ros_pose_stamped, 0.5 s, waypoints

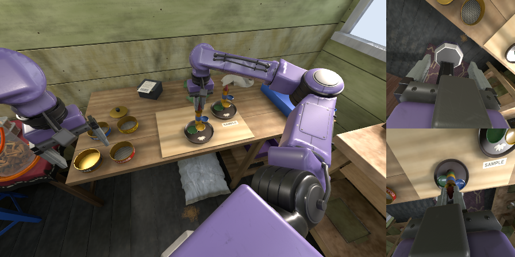R 494 -385 176, 0 0 -100, -42 -91 -1, 17. L 472 38 267, 0 0 -100, 0 -100 0, 94. Camera 130 -50 604, 50 -42 -76, -63 -77 1
right_pose: {position: {x: 0.4936, y: -0.3855, z: 0.1763}, orientation: {x: -0.977, y: 0.214, z: -0.002, w: 0.002}}
right_gripper: {position: 0.0172}
left_pose: {position: {x: 0.4719, y: 0.0384, z: 0.2670}, orientation: {x: -1.000, y: 0.001, z: 0.000, w: 0.001}}
left_gripper: {position: 0.0940}

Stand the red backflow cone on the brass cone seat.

right_pose: {position: {x: 0.4920, y: -0.3851, z: 0.1633}, orientation: {x: -0.977, y: 0.215, z: -0.002, w: 0.002}}
right_gripper: {position: 0.0143}
left_pose: {position: {x: 0.4718, y: 0.0385, z: 0.2670}, orientation: {x: -1.000, y: 0.000, z: 0.000, w: 0.000}}
